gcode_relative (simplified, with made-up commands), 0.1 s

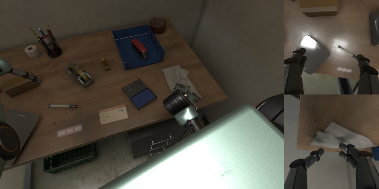R 375 -422 41, 35 -68 -65, 89 46 0, 38, tips 0 -28 145, 12 27 146, -12 27 146. L 656 237 160, 0 0 -100, 0 -100 0, 126, tips 0 75 145, 12 -74 147, -12 -74 147. Camera 116 -33 647, 48 -26 -84, -47 -88 0

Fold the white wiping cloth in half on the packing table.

T1 G91 G1 X-0.9 Y2.6 Z5.7 A1.7 B0.3 C-0.2 S38.4
